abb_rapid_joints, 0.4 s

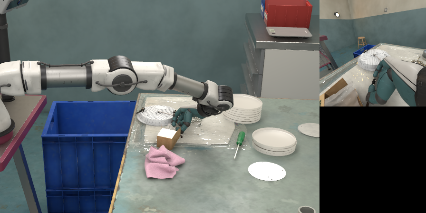R joints -15 85 10 29 27 100 -82, 858 196 1, -55 -20 -81, -34 94 0, 14, tips 17 26 106, 18 68 108, 6 43 74, -10 40 66. Camera 893 -1575 869, -5 91 -40, 100 6 2
MoveAbsJ [-15.1,84.5,9.6,29.3,27.3,99.7,-82.1], vmax, fine, tool0;
g_MoveTo 14.5;
Set_thumb [17.2,25.8,106.0];
Set_index [17.6,67.5,107.6];
Set_middle [6.3,43.1,74.2];
Set_ring [-10.2,40.1,65.8];

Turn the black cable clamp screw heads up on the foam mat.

MoveAbsJ [-13.2,72.3,10.4,50.3,26.8,81.9,-93.1], vmax, fine, tool0;
g_MoveTo 7.0;
Set_thumb [17.2,30.9,106.0];
Set_index [17.6,60.4,107.7];
Set_middle [6.3,43.2,73.9];
Set_ring [-10.2,40.2,66.2];
